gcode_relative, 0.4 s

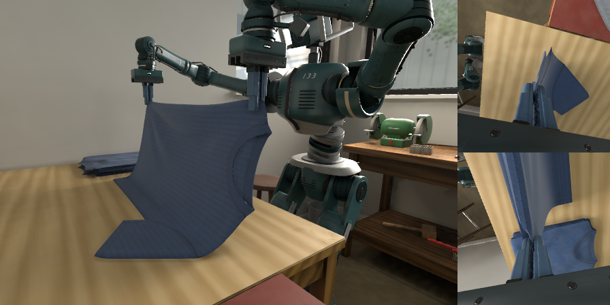R 543 -369 1099, -1 0 -100, 100 2 -1, 4. L 534 268 1098, 0 0 -100, 100 2 0, 5. Base. Camera 886 676 1101, -56 -81 -19, -82 57 1

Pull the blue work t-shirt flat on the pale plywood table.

T1 G91 G1 X-0.1 Y0.0 Z38.7 A0.0 B0.0 C0.0 S6.4
T2 G91 G1 X0.0 Y-0.2 Z38.4 A0.0 B0.0 C0.0 S6.3
